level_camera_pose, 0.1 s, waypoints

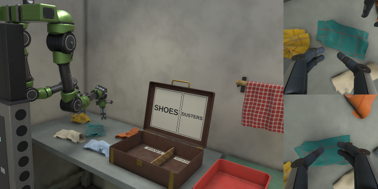R -267 628 1838, 12 99 2, 18 0 -98, 33, tips 0 -26 146, 12 24 147, -12 24 147. L -435 602 1892, 31 94 14, 45 -2 -89, 31, tips 0 25 145, 12 -24 146, -12 -23 146. Base. Camera 1532, 1 23 97, 100 -5 0
R433657709512599502518500402033t500500500i500500500m500500500 L391651723531594514545498411031t500500500i500500500m500500500 B500500500

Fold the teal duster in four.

R433660707510599502519500402033 L393651728526595517561498421032i500501500m500499500
